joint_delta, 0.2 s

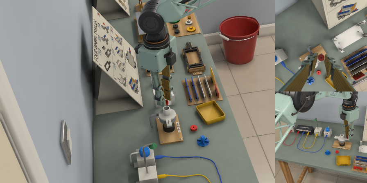R joints 18 61 58 0 61 -158, 1005 -308 120, 0 0 -100, -63 -78 0, 29. Torso joints 165. Camera 1065 984 1196, 2 -78 -62, -99 8 -14

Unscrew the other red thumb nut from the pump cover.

R500499501501499695500
